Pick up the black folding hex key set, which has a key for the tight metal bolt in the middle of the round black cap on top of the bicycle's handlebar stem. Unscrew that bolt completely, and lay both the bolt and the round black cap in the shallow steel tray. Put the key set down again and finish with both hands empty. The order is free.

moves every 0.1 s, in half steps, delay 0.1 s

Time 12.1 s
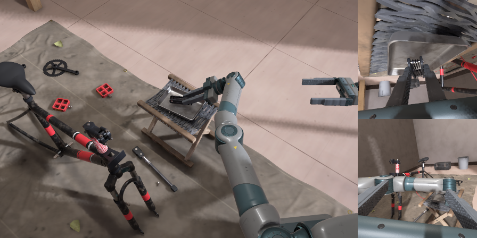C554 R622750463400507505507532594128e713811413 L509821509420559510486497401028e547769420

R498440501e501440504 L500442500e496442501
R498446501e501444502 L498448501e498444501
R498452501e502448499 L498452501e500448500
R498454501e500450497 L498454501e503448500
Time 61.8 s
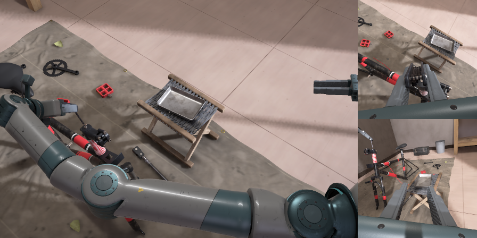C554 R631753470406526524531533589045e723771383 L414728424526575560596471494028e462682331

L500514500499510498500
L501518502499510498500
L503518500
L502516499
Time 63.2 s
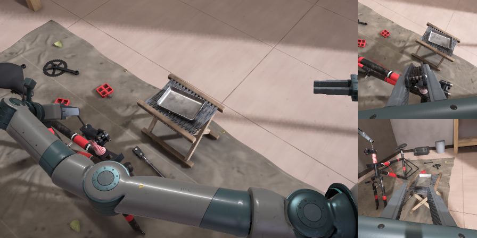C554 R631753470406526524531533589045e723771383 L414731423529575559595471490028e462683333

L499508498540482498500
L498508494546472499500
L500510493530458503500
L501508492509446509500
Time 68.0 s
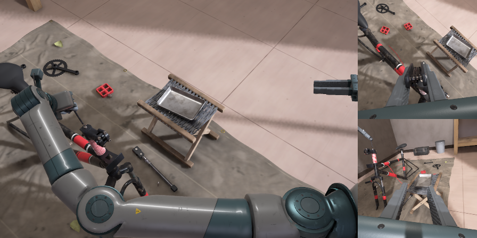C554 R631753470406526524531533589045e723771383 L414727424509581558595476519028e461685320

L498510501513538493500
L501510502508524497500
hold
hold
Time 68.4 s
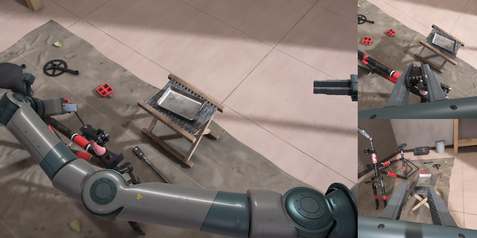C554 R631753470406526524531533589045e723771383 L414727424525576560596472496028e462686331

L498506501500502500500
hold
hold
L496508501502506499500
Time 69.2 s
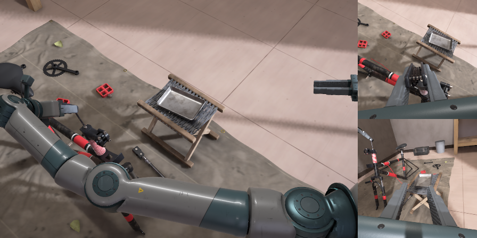C554 R631753470406526524531533589045e723771383 L414729424529575559595471490028e462687335

L502512499
L500512500
L500512500
L500514500499502498500
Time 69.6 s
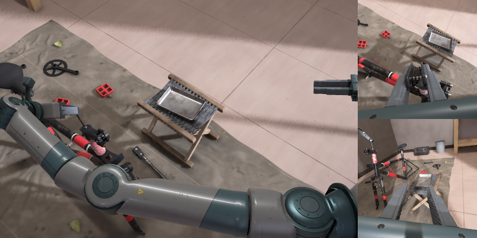C554 R631753470406526524531533589045e723771383 L414730423529575560595471490028e462687334

hold
hold
hold
hold
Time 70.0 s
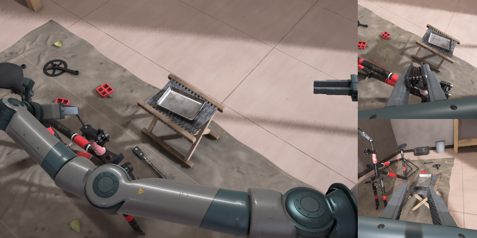C554 R631753470406526524531533589045e723771383 L414730423530574560595471489028e462687335

L498502501
L495492503497500500500
L493484505497498500500
L493480505498494501500
hold
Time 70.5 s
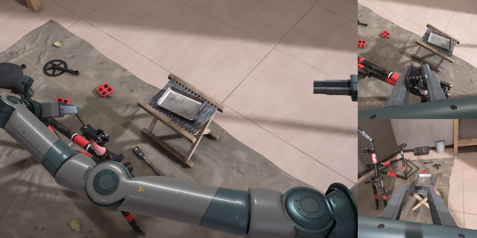C554 R631753470406526524531533589045e723771383 L413729424530575559595470490028e462687336

L497498502
hold
hold
hold
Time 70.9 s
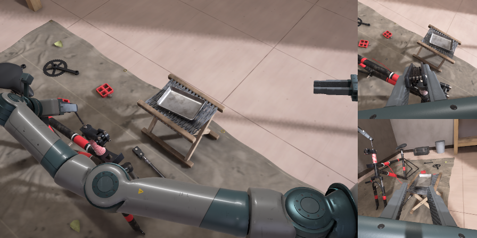C554 R631753470406526524531533589045e723771383 L413727424528575559595471492028e462686335

hold
L498510501500504497500
L500516500502506499500
L501518502
L502518499
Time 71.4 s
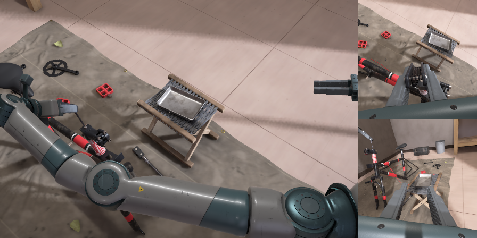C554 R631753470406526524531533589045e723771383 L413728424529575559595471490028e462686336

L502516499
L502514499
L500514500499500498500
L500512500
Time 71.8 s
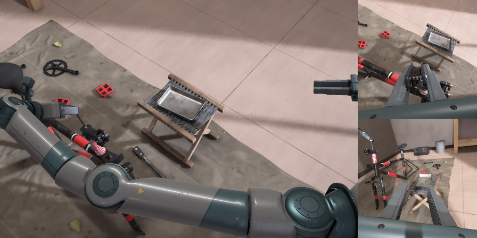C554 R631753470406526524531533589045e723771383 L414730423530575559595471489028e462687335

L500510500
hold
hold
hold
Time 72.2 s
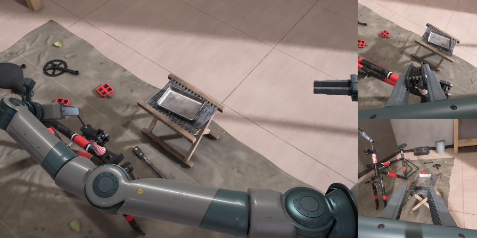C554 R631753470406526524531533589045e723771383 L414731423530575559595470489028e462688335

L497506500497490502500
L497504500492476506500
L499504498486458508500
L500504497483442510500
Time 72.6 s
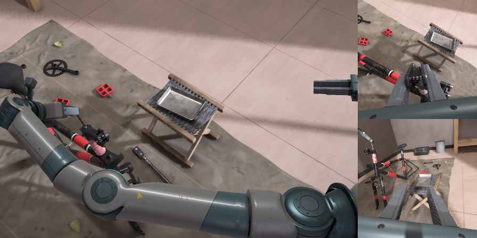C554 R631753470406526523531533589045e723771383 L414731423525577559596472497028e462687331

L502504499482434513500
L503504498480430514500
L503504498480428514500
L502504499479428512500
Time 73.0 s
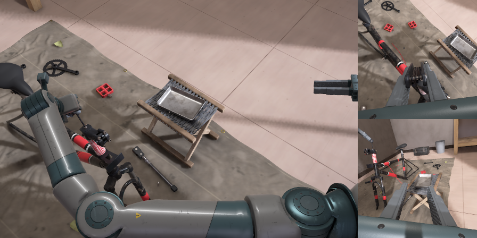C554 R631753470406526524531533589045e723771383 L415731423498584555592480534028e461685316

L503504500479428512500
L503504500479428512500
L501504502479426512500
Re500500500 L501504502479426512500e501506578
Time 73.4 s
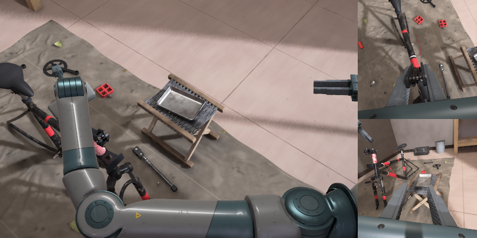C554 R631753470406526523531533589045e723771383 L416730423472588539572493569028e461685317

L501504502479426512500
L502504503478426514500
L502504503478426514500
L502504503478426514500
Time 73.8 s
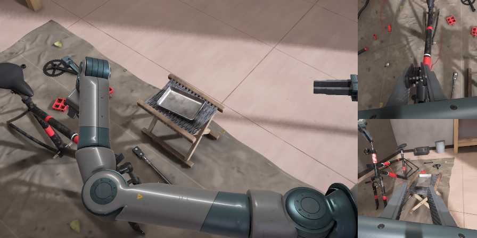C554 R631753470406526524531533589045e722771383 L417730423455588513539506592028e461686330

L502504503479426512500
L501506504479428512500e537496631
L501506504479428512500
L502506506479430512500
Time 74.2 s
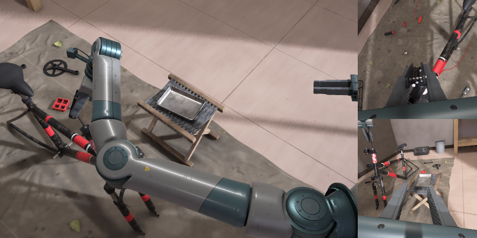C554 R631753470406526524531533589045e722771383 L417730424449585483499519598028e466687351

L502506506482438513500
L503504505485452510500
L501504504492470506500
L500500503
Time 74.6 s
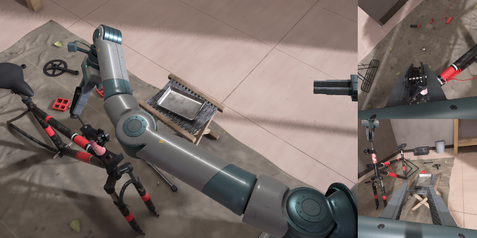C554 R631753470406526524531533589045e722771383 L417730424454578459466527590028e476687371

L495494503
L493486505500502500500
L493486505503516498500
L494490502508534494500
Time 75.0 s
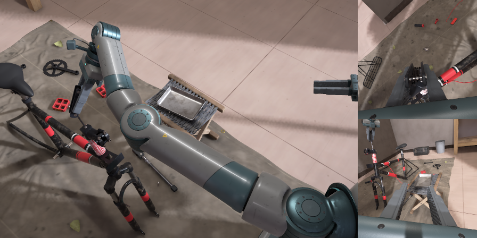C554 R631753470406526524531533589045e722771383 L417729424455578457463527589028e478686376

L494496499515552490500
L495500496518566487500
L495500496521572485500
L495500496522576486500
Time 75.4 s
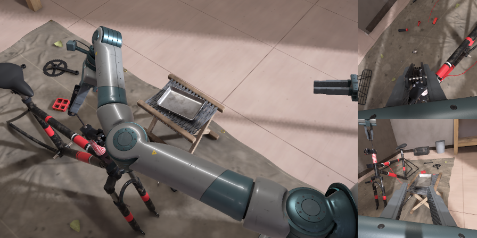C554 R631753470406526523531533589045e722771383 L416727424449583476490522597028e471686362

L493500497524576485500
L494498499522578486500
L494500499521578485500
L494500499523578484500
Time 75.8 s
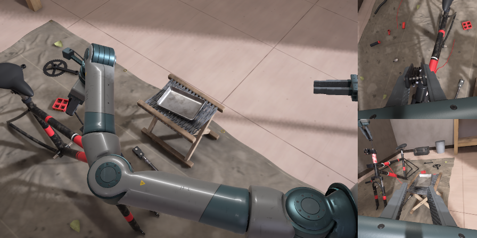C554 R631753470406526523531533589045e722771383 L415727424452587508532509594028e463686340

L494502499524578485500
L493500500524578485500
L493502500524576485500
L491502501524576485500
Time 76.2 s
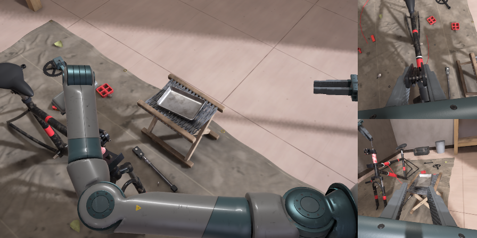C554 R631753470406526523531533589045e722771383 L415727423469588535569495573028e461685323

L491504501527576486500
L491502501527576486500
L491502504527576486500
L491504504524574485500
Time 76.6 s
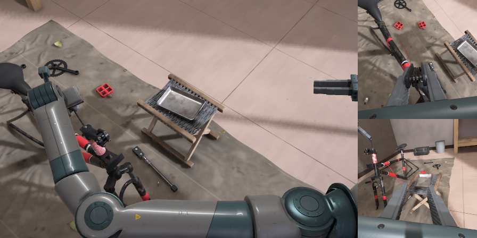C554 R631753470406526524531533589045e722771383 L414727423496584555591480537028e461684316

L492504506522566489500
Re500500500 L495506503517554493500e507504589
L498506504512538496500
L501506502508524497500
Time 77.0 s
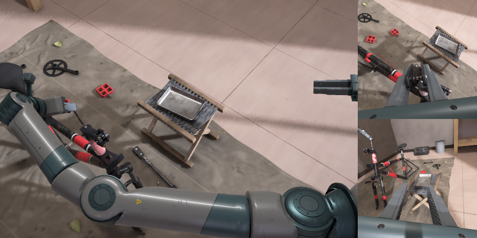C554 R631753470406526524531533589045e722771383 L413727424523576561596472500028e461686327

hold
hold
L498506501
hold
